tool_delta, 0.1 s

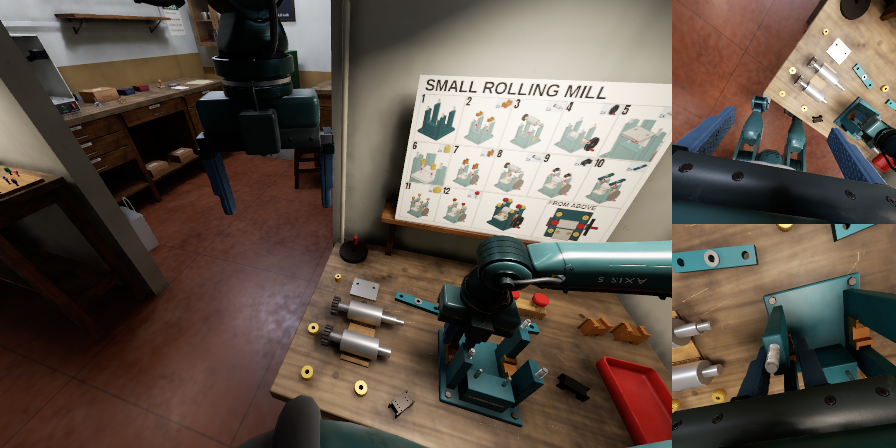R 233 466 242, 0 100 0, 96 0 -29, 31. L -73 170 269, 0 100 0, 99 0 12, 110. Base. Camera 548, 0 61 79, 100 0 0

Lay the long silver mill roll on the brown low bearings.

R501496448 L500500500 B500500500
